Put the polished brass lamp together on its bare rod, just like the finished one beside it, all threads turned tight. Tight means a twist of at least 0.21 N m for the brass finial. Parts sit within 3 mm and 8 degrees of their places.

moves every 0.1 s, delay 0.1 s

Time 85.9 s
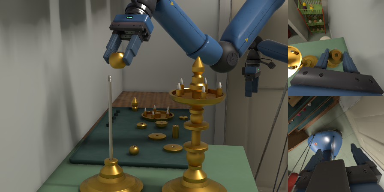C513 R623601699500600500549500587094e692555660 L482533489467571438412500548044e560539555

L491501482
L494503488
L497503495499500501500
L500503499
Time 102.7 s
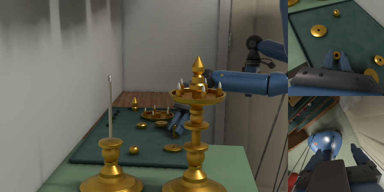C513 R623601699500600500549500587094e692555660 L525607577447570452433500574021e630558575

L500479499
L497467495500499500500
L494458488500498500500
L487457475500496500500
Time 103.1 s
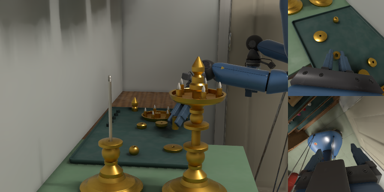C513 R623600699500600500549500587094e692555660 L524594574448571452432500573021e629558576

L481461463500495500500
L477464456499494500500
L475465453499493500500
L475466452499493500500
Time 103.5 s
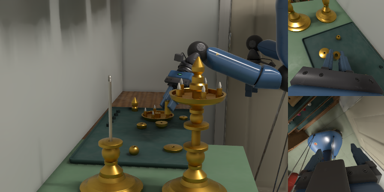C513 R623600699500600500549500587094e692555660 L515578556453571448426500567021e618560581

L476466452499492501500
L476466452499492501500
L476467453500492500500
L476467453500492500500
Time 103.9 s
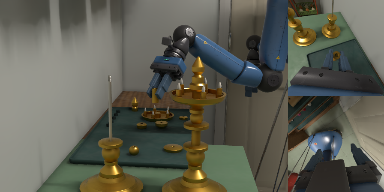C513 R623600699500600500549500587094e692555660 L506565537458571443419500559021e603560581

L476467452500492500500
L476467452499493500500
L476466453499493500500
L476466454500493500500
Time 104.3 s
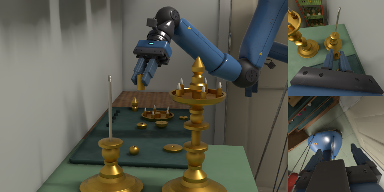C513 R623600699500600500549500587094e692555660 L494549513466571438412500548021e576552570

L477467455500494501500
L479470459499495501500
L482474465499496500500
L487481475
